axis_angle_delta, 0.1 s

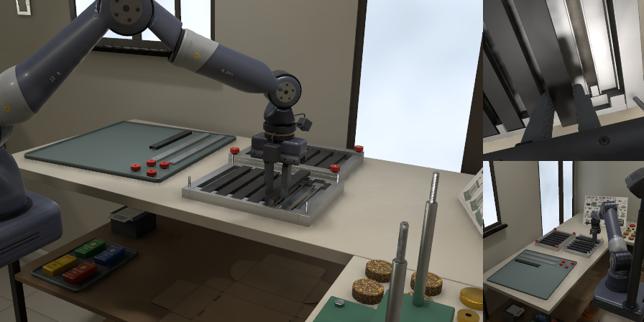R 427 -464 45, -1 1 -100, 1 -100 -1, 25. Base. Camera -505 -889 445, 83 46 -31, 49 -87 1

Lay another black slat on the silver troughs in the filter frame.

position: 0.0 0.1 0.0; gripper: 0.0
base: 0.0 0.0 0.0
